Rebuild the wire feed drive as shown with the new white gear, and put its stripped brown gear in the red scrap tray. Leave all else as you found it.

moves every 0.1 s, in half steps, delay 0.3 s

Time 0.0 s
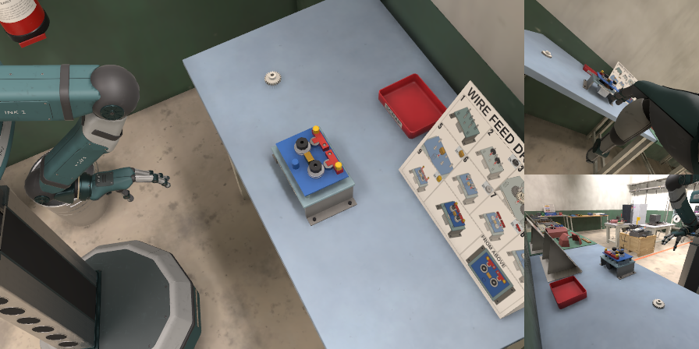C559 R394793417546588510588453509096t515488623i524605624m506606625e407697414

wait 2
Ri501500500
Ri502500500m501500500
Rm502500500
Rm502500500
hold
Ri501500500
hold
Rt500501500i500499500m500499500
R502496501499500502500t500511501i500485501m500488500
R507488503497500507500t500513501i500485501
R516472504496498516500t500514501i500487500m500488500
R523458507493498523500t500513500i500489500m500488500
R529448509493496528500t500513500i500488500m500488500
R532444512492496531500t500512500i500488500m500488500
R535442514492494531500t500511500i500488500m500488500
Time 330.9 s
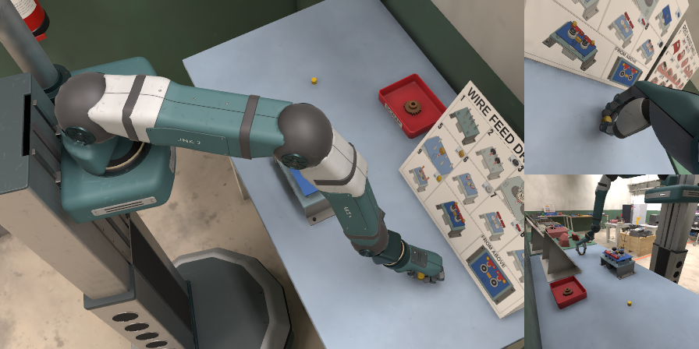C559 R551816365504600499598496479010t515532625i524557626m506558626e492682373

Rt502518494i498492497m500493497
hold
Rt502515495i498491497m499492497
hold
hold
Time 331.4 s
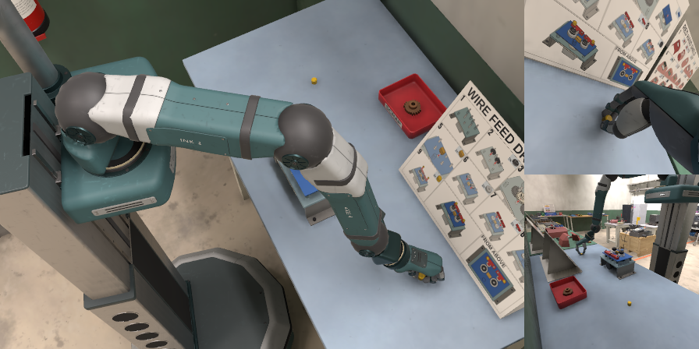C559 R551817365504600499598496479007t515536624i524556626m507558625e492682373

R500488500
R497472501
R488448515500496500500
R473430535498494499500
R458424557500490500500
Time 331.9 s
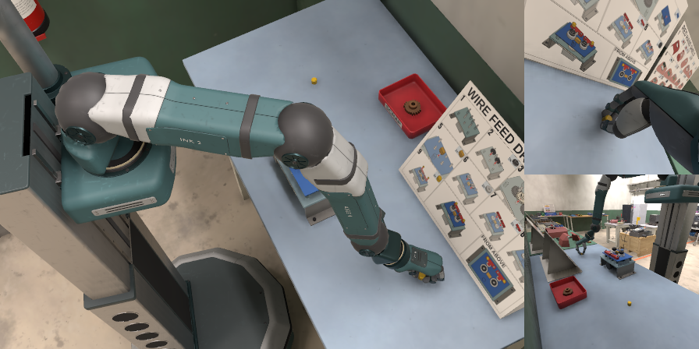C559 R551814365504600499598496479006t515536624i524556626m506558625e492679373

R447428574500488500500
R441432580500484500500
R439434584501484498500
R439436584501482498500
R439438585500482500500
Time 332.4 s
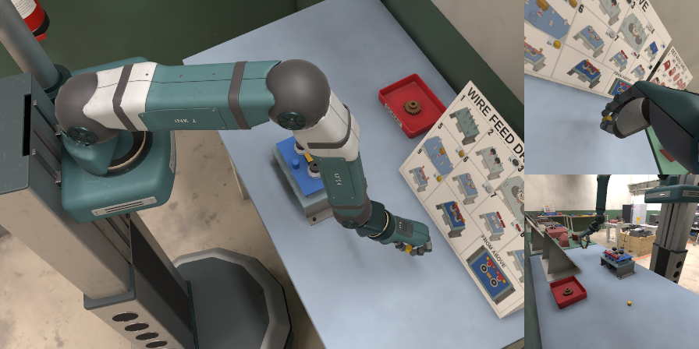C559 R542798377505600499599495486006t515536624i524556626m506558625e492663379

R436448591500480500500
R432462596500478500500t500515494m500492496
R429480599500476500500
R428492601500474500500
R431502600501472498500
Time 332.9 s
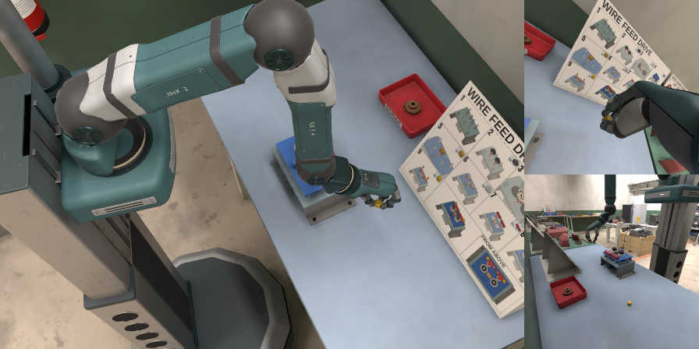C559 R527783398507600500600493503006t515536624i524556626m506558625e488645391

R436510591503474499500
R454522563502482501500
R476528534
R493522512
hold
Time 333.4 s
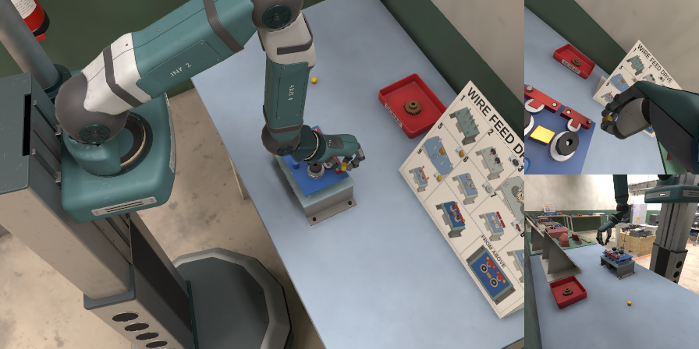C559 R510782421508600501597492525006t515535624i524555626m506558625e485643409

R499502504500498500500
hold
hold
hold
R500502500
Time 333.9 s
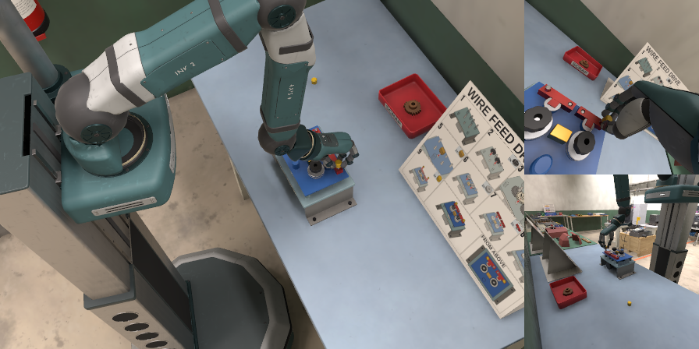C559 R508786423508600502596492527006t515535624i524555626m506558625e486647413

R500504500
R500510500
R500512500
R500510500
hold
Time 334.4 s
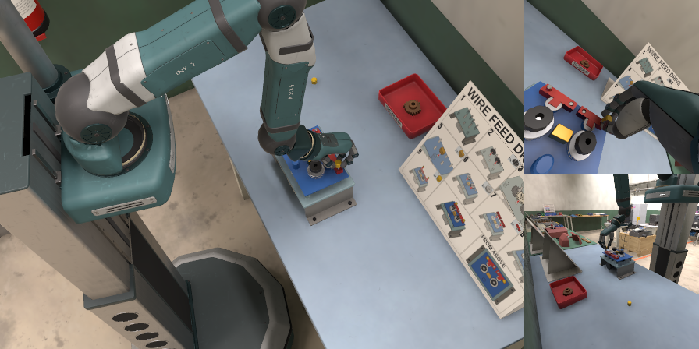C559 R508787423508600502596492527006t515535624i524555626m506558625e486648413

Rt501514495
hold
Rt502517494i497490495m500491495
R500502500t502521493i497488495m500489495
R500504500t502522492
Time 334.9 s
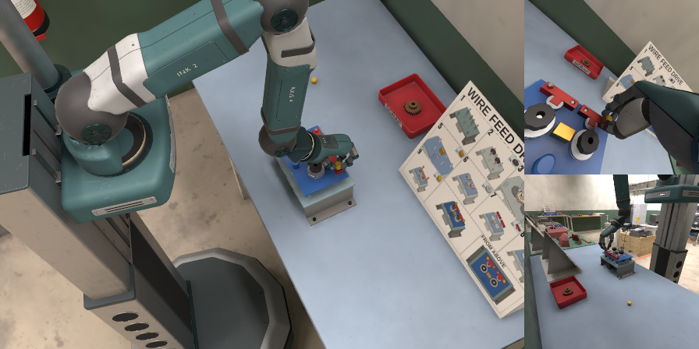C559 R508788423508600502596492527006t515535624i524555626m506558625e486650413

R500506500m499489495
R500510500
R500512500
R499512497
R499512497
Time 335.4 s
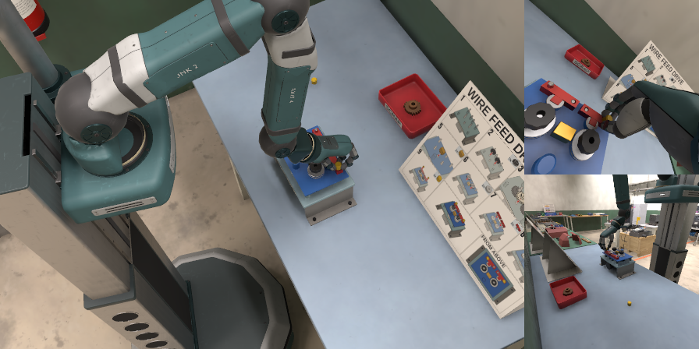C559 R509789424508600502596492527005t514536624i525554625m506558625e487651413

R498510499
R498506499
R498500499
R498496499
R498492499
hold
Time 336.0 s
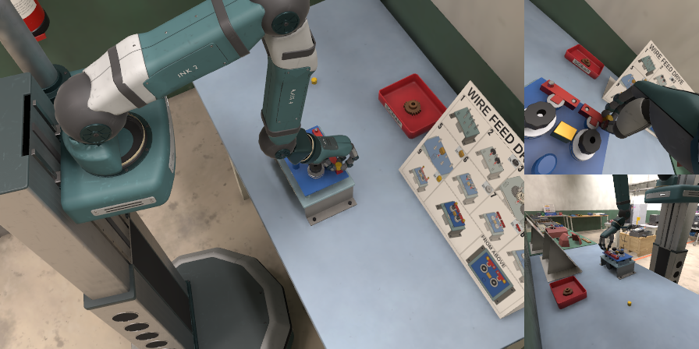C559 R509789423508600502596492527005t514536624i525554625m506557625e487651413

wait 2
Rt502516494i497491496m500490495
Rt501506499i499497499m500497499
Rt500499500i500501500m500501500
Rt500497500i500503500m500503500
R500496500t500495500i500504500m500505500
Rt500490499i500512499m500510499
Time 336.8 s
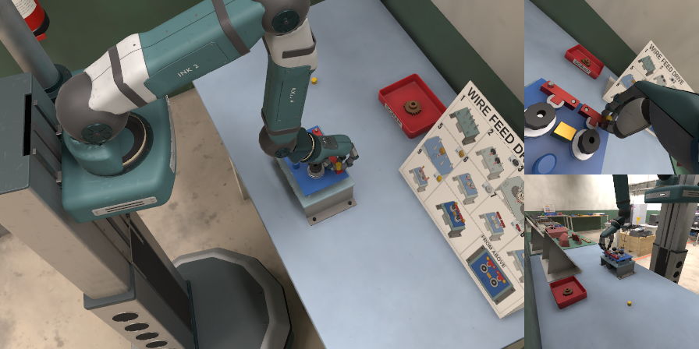C559 R508789423507600502596492527006t514536624i525555625m506558625e487650413

Rt501493500i499512499
Ri499507500m500504500
hold
Ri500499500m500499500
Ri500499500
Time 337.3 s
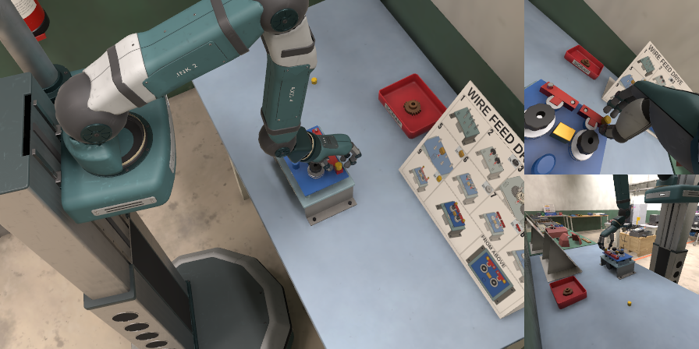C559 R508788423508600502596492527026t514527624i525567625m506568625e486650413

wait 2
R500480500
R499464504
R495462530500492500500
R489474560500484500500
R488486590499476502500
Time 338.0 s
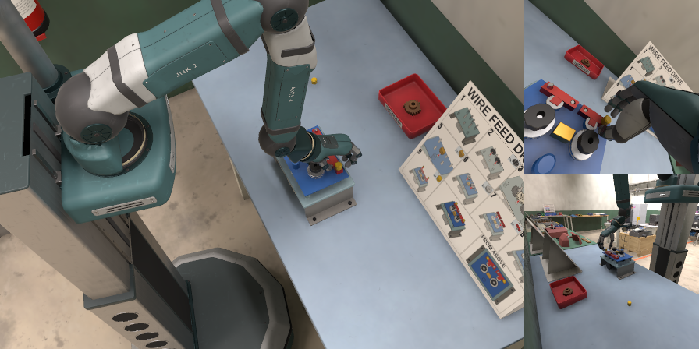C559 R509785424508600502596492527028t515526624i524568625m506568625e485646413

R485494608499472502500
R484498618499472502500
R479500619502472501500
R479500619502472501500
R481502619499474502500
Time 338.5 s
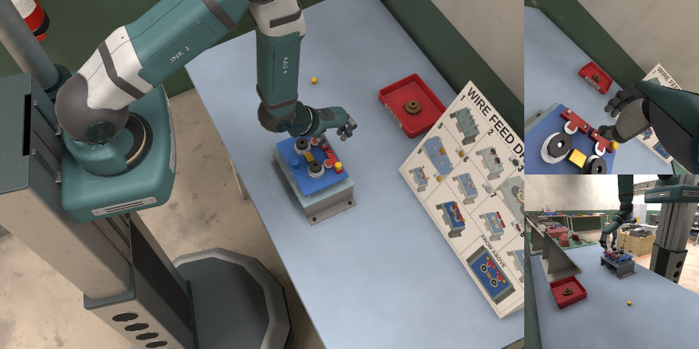C559 R507781440507600503591493542028t515526624i524568625m506568625e479642423

R481508619499476502500
R480518617500476500500
R480532612500478500500
R481546609499482502500
R482558605501484503500
